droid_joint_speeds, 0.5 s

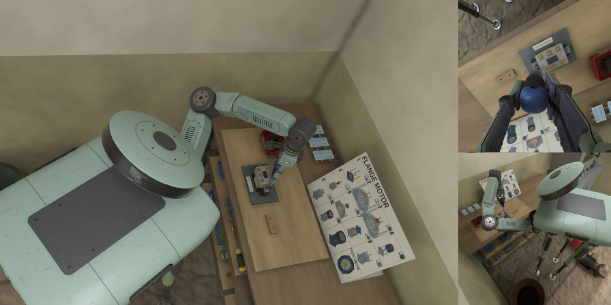R joints -39 109 60 109 61 110 157, 593 -137 244, 1 0 -100, 84 54 1, 31. Torso joints 600. Base. Camera -134 -335 1341, 48 27 -83, 71 -67 19

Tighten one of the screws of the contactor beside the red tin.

[-0.08, 0.20, 0.08, -0.05, -0.14, -0.14, -0.76, 0.82, -0.002, 0.000, 0.000, 0.000]
